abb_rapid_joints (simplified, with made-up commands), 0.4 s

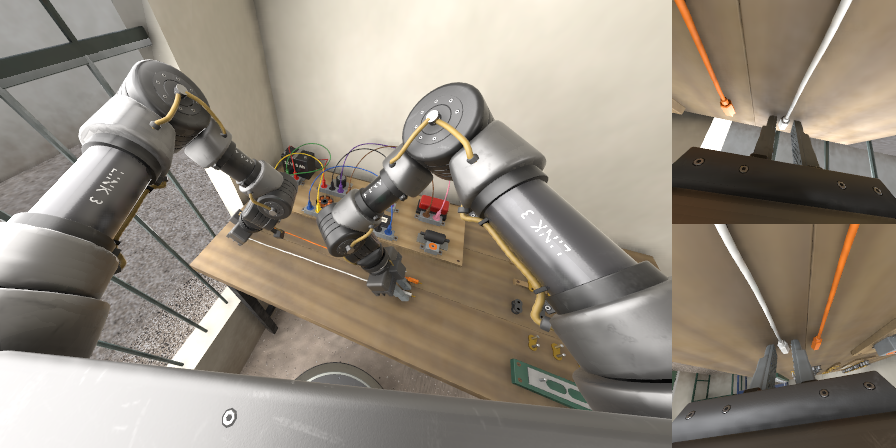R joints 100 -18 -137 102 -73 27 -56, 368 -151 16, -19 -64 -74, 96 -28 0, 21. L joints 101 8 -147 104 -75 -11 -102, 515 349 16, 19 64 -74, -96 28 0, 21. Torso joints 738. Base. Camera 125 7 578, 62 5 -78, 8 -100 0
T_ROB_R: MoveAbsJ [100.3,-17.6,-137.0,102.2,-73.0,27.1,-56.3], v10, fine, tool0;
T_ROB_R: g_MoveTo 21.3;
T_ROB_L: MoveAbsJ [101.3,7.7,-146.8,103.7,-74.8,-11.2,-102.2], v10, fine, tool0;
T_ROB_L: g_MoveTo 21.3;
Set_torso [738.1];
Set_base [0.0,0.0,0.0];

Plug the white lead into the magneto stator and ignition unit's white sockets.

T_ROB_R: MoveAbsJ [100.2,-17.6,-137.2,101.9,-72.9,27.0,-56.6], v10, fine, tool0;
T_ROB_R: g_MoveTo 0.3;
T_ROB_L: MoveAbsJ [101.1,7.7,-146.9,103.4,-74.7,-11.2,-102.4], v10, fine, tool0;
T_ROB_L: g_MoveTo 0.0;
